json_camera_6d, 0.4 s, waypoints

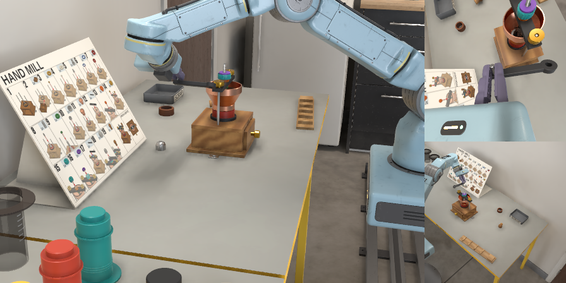R -80 -158 1425, 30 31 90, 93 11 -35, 6. Base. Camera 1312, 2 -94 -35
{"arm": {"position": [-0.080, -0.158, 1.425], "rotation": [0.211, -0.943, 0.258, 0.929, 0.111, -0.353], "gripper": 0.006}, "base": [0.000, 0.000, 0.000]}

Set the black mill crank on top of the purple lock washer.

{"arm": {"position": [-0.056, -0.218, 1.448], "rotation": [0.030, -0.996, -0.086, 0.994, 0.038, -0.098], "gripper": 0.000}, "base": [0.000, 0.000, 0.000]}
